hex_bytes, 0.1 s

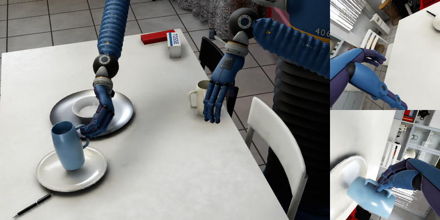R -291 1046 1399, -62 55 -56, 66 -1 -75, 3, tips 16 36 144, 23 56 142, 7 51 143, -10 49 138. L 126 879 1281, 0 100 0, 53 0 85, 116, tips 15 27 139, 23 -111 142, 6 -111 142, -10 -112 137. Camera 1894, -2 57 82, 100 4 0

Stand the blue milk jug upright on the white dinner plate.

84D80983781C7DB7CFFFF8008008008008008008018007F37FF7EB7FD800800800800800800000800800800800800800800800800800800800
